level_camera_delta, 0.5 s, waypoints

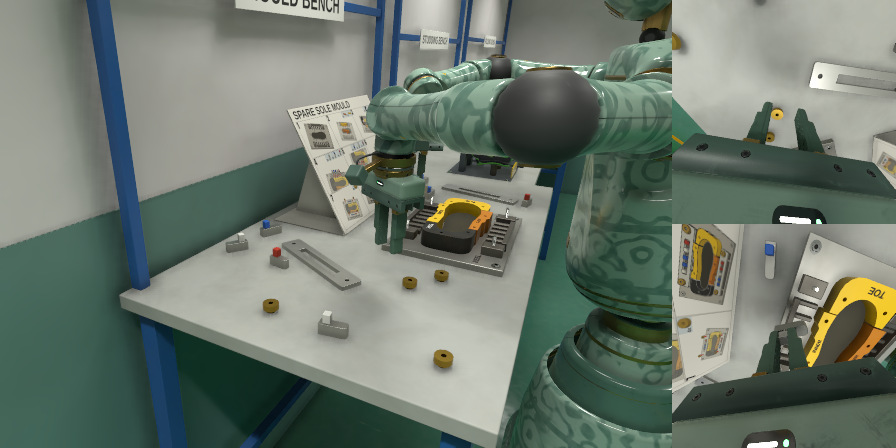R 199 296 1061, 0 100 0, 100 0 6, 12. L 97 308 703, 1 100 1, -49 0 87, 33. Base. Camera 409, 1 37 93, 100 -3 0

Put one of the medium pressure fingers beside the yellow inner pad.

R522503484500557500488 L412501394498428501500 B500500500
